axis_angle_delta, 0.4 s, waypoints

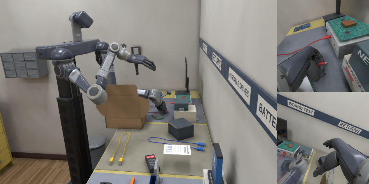R 507 34 371, 24 38 -89, 94 13 31, 96, tips 15 -12 123, 21 106 124, 4 106 125, -13 107 122, -28 104 102. L 564 260 -1, 36 17 -92, 40 -92 -1, 1, tips 12 -34 107, 19 -55 110, 6 -45 62, -10 -43 56, -22 -42 50. Base. Camera 1058 -1208 656, -42 86 -30, 90 42 -6

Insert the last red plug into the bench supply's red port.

right position: -0.1 0.0 0.0
left position: 0.0 -0.1 -0.2; rotation: -0.60 0.38 -0.71 0.6; gripper: 0.0; thumb: 0.4 -1.7 -0.9; index: 0.3 1.7 -1.1; middle: 0.0 0.0 0.0; ring: 0.0 0.0 0.0; little: 0.1 0.0 0.0
base: 0.0 0.0 0.0
